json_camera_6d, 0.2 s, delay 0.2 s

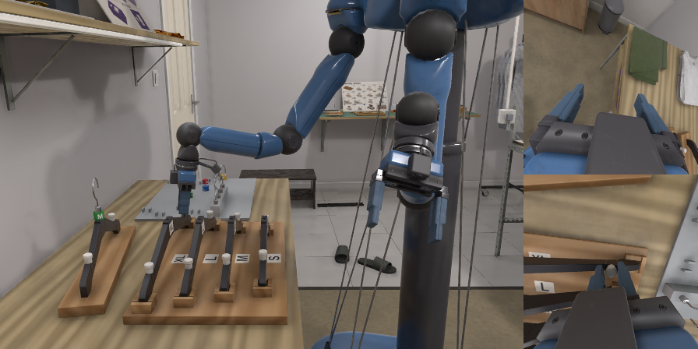R -237 102 1313, -12 97 22, -27 -24 93, 26. L 233 86 712, -23 90 -38, -97 -25 0, 94. Base. Camera 528, -2 -97 -25
{"right": {"position": [-0.237, 0.102, 1.313], "rotation": [-0.957, -0.054, -0.287, -0.266, -0.244, 0.933], "gripper": 0.026}, "left": {"position": [0.233, 0.086, 0.712], "rotation": [0.099, -0.362, -0.927, -0.967, -0.253, -0.005], "gripper": 0.094}, "base": [0.000, 0.000, 0.000]}

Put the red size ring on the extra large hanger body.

{"right": {"position": [-0.238, 0.058, 1.339], "rotation": [-0.954, -0.073, -0.291, -0.266, -0.244, 0.933], "gripper": 0.026}, "left": {"position": [0.233, 0.086, 0.713], "rotation": [0.100, -0.362, -0.927, -0.967, -0.253, -0.005], "gripper": 0.094}, "base": [0.000, 0.000, 0.000]}
